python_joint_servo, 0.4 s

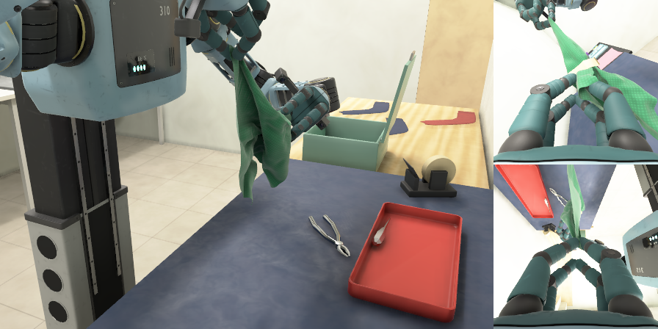R joints 77 71 -47 118 132 -84 -127, 368 -150 433, -5 72 -69, -100 -4 2, 0, tips 20 -2 130, 19 9 135, -19 5 132, -19 -4 132. L joints 16 45 -34 119 126 -44 -31, 392 1 292, 5 -100 1, -68 -4 -73, 0, tips 17 8 132, 19 -5 132, -19 -5 132, -19 4 132. Torso joints 812. Base. Camera 623 -688 485, -39 85 -35, 91 42 1
right.servo_j([1.338, 1.237, -0.813, 2.064, 2.311, -1.458, -2.209])
right.gripper.move(0.000)
right.move_thumb(0.020, -0.002, 0.130)
right.move_index(0.019, 0.009, 0.135)
right.move_middle(-0.019, 0.005, 0.132)
right.move_ring(-0.019, -0.004, 0.132)
left.servo_j([0.280, 0.782, -0.591, 2.073, 2.194, -0.768, -0.544])
left.gripper.move(0.000)
left.move_thumb(0.017, 0.008, 0.132)
left.move_index(0.019, -0.005, 0.132)
left.move_middle(-0.019, -0.005, 0.132)
left.move_ring(-0.019, 0.004, 0.132)
torso.move(0.812)
base.move(0.000, 0.000, 0.000)

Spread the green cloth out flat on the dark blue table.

right.servo_j([1.251, 1.310, -0.821, 2.123, 2.324, -1.397, -2.287])
right.move_thumb(0.019, 0.030, 0.106)
right.move_index(0.019, -0.042, 0.085)
right.move_middle(-0.019, -0.039, 0.089)
right.move_ring(-0.019, 0.041, 0.088)
left.servo_j([0.388, 1.003, -0.656, 2.215, 2.114, -0.699, -0.108])
left.move_thumb(0.018, -0.027, 0.107)
left.move_index(0.019, 0.040, 0.089)
left.move_middle(-0.019, 0.039, 0.089)
left.move_ring(-0.019, -0.040, 0.089)
